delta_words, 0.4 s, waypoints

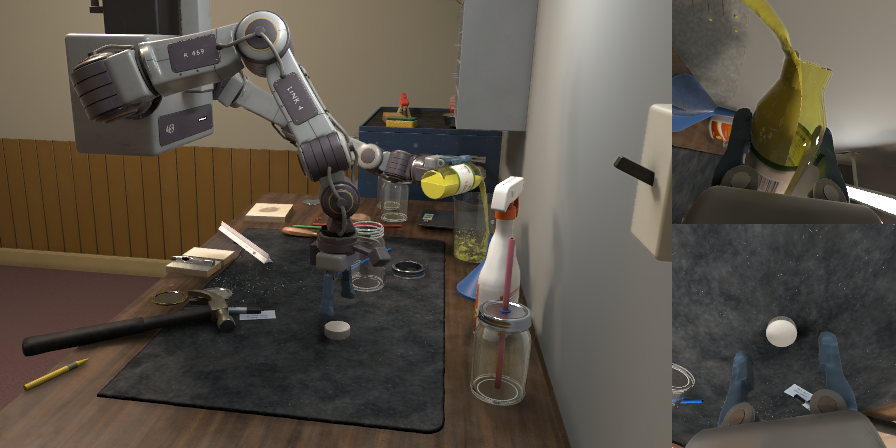R 8 414 960, 0 100 0, -42 0 -91, 72. L 280 279 1323, 71 0 -71, 0 -100 -1, 67. Base. Camera 483, 0 28 96, 100 -1 0

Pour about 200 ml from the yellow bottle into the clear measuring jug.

R right 0 L right 1 up 2 tipnear 3 tipleft 3 close 9 B500500500
